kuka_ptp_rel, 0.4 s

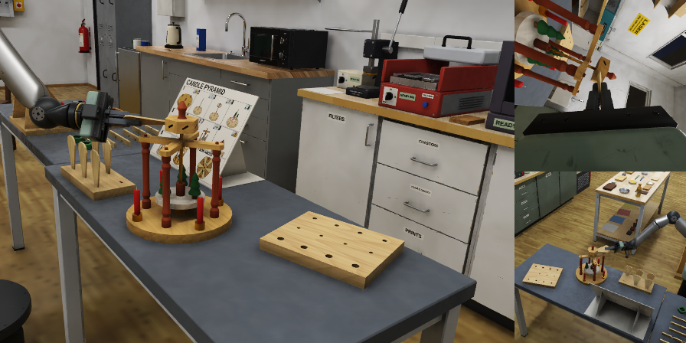R joints 91 50 24 94 -39 -49 -113, 357 -693 243, 71 -70 0, 35 36 87, 3. Torso joints 500. Base. Camera -87 -1744 494, 58 75 -31, 80 -60 5

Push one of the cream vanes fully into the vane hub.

PTP_REL {A1 3.28, A2 7.18, A3 -1.37, A4 -16.64, A5 -34.38, A6 -4.05, A7 27.78}
GRIP(0.0)
